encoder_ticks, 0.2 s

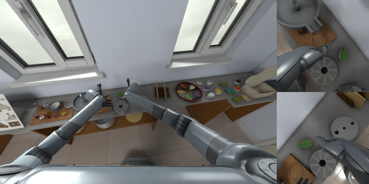R joints 40 8 -55 72 32 -64 135, 595 128 146, 6 81 -59, 38 -57 -73, 8, tips 70 87 86, 29 108 119, 6 115 127, -18 108 121. L joints 9 40 -29 103 36 -65 132, 573 208 144, 36 -73 -58, -15 -66 74, 9, tips 71 -87 86, 29 -109 120, 6 -116 127, -18 -108 121. Torso joints 771. Base. Head 0 50. Camera 128 0 781, 64 0 -77, 0 -100 0
2502,2139,1428,2868,2415,1318,3586,8,70,87,86,29,108,119,6,115,127,-18,108,121,2151,2502,1720,3216,2459,1309,3548,9,71,-87,86,29,-109,120,6,-116,127,-18,-108,121,771,0,0,2048,2049,2617

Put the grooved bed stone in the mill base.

2501,2139,1428,2868,2414,1319,3587,8,71,87,86,30,108,119,6,115,127,-18,108,121,2150,2502,1720,3217,2458,1309,3549,8,71,-87,86,29,-108,120,6,-115,127,-18,-109,121,771,0,0,2048,2051,2616
